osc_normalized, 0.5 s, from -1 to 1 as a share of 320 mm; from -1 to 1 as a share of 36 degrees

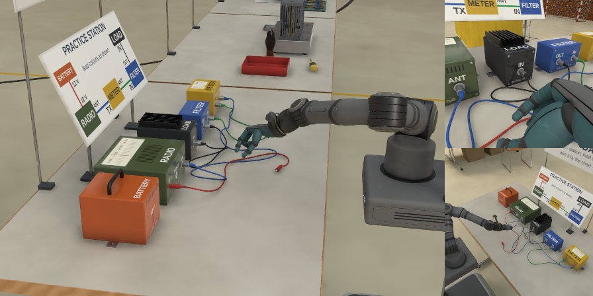R 529 9 79, 52 41 -75, 62 -79 0, 16, tips 13 18 104, 13 58 106, 5 37 63. Base. Camera 293 1634 821, 16 -90 -41, -98 -18 1

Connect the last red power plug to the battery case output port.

[-0.225, -0.138, -0.063, 0.092, -0.068, 0.547, 0.62, -0.001, -0.004, 0.001, -0.001, 0.012, 0.003, 0.000, 0.000, 0.000, 0.000, 0.000, 0.000]
